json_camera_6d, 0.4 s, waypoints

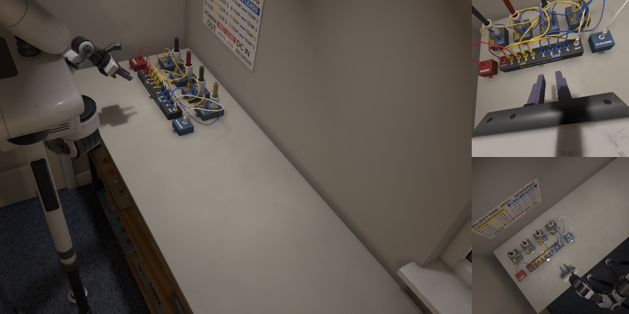R -432 -325 1749, 52 31 79, 50 64 -58, 21. Base. Camera 2047, 10 -72 -69
{"arm": {"position": [-0.432, -0.325, 1.749], "rotation": [0.688, -0.704, -0.178, 0.503, 0.639, -0.582], "gripper": 0.021}, "base": [0.000, 0.000, 0.000]}

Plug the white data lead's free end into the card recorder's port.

{"done": true}
